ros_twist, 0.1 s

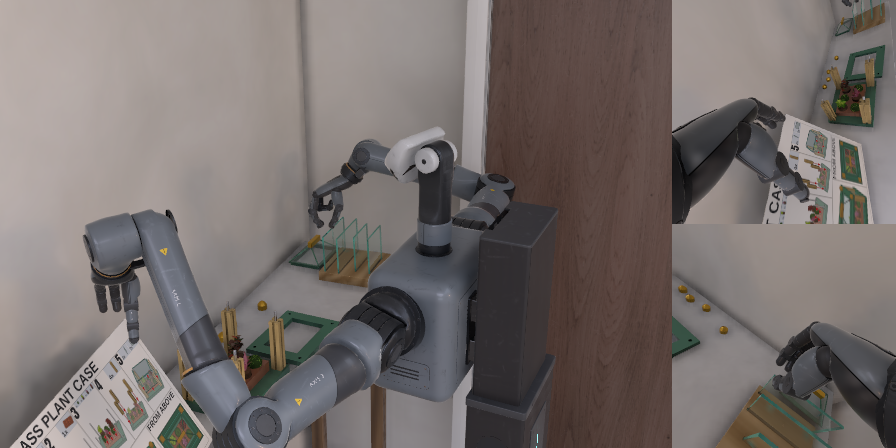R 535 -449 169, -3 20 -98, 96 28 3, 14, tips 17 32 123, 25 63 124, 6 62 124, -13 40 66. L 450 399 333, 1 -1 -100, -76 64 -1, 96, tips 17 13 122, 29 -106 123, 6 -107 125, -18 -107 121. Camera -452 1290 1015, 44 -81 -39, -88 -47 -3

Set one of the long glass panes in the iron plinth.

right_twist: {linear: {x: 0.057, y: -0.195, z: -0.022}, angular: {x: 0.11, y: 0.03, z: -0.53}}
right_gripper: {position: 0.011}
right_thumb: {thumb_x: -0.011, thumb_y: -0.085, thumb_z: 0.027}
right_index: {index_x: 0.001, index_y: 0.046, index_z: 0.016}
right_middle: {middle_x: 0.000, middle_y: 0.044, middle_z: 0.015}
right_ring: {ring_x: 0.000, ring_y: -0.001, ring_z: 0.033}
left_twist: {linear: {x: 0.000, y: 0.000, z: 0.000}, angular: {x: 0.00, y: 0.00, z: 0.00}}
left_gripper: {position: 0.096}
left_thumb: {thumb_x: 0.000, thumb_y: 0.000, thumb_z: 0.000}
left_index: {index_x: 0.000, index_y: 0.000, index_z: 0.000}
left_middle: {middle_x: 0.000, middle_y: 0.000, middle_z: 0.000}
left_ring: {ring_x: 0.000, ring_y: 0.000, ring_z: 0.000}
